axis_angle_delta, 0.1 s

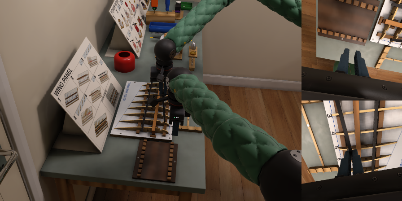R 820 14 71, 0 0 -100, 94 33 0, 6. L 699 269 117, 0 0 -100, 21 -98 0, 14. Camera 535 1076 878, 24 -75 -61, -95 -32 2

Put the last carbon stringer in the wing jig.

right position: -1.1 1.3 -1.7; rotation: 0.06 0.02 -1.00 7.0; gripper: 0.0
left position: 0.0 0.0 0.0; rotation: 0.06 0.21 0.98 0.1
